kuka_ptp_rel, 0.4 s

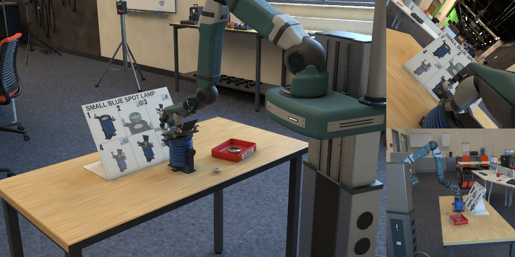R joints 59 50 124 -48 0, 343 -444 173, 15 -25 -96, 49 -82 29, 26, tips 15 19 124, 15 76 125, 7 44 74. Torso joints 815. Base. Camera 846 1191 745, -33 -89 -31, -94 35 -2

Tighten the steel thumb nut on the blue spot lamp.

PTP_REL {A1 0.47, A2 -0.69, A3 3.86, A4 -3.21, A5 0.05}
GRIP(24.3)
SET_index({index_x 0.0, index_y -2.2, index_z 0.4})
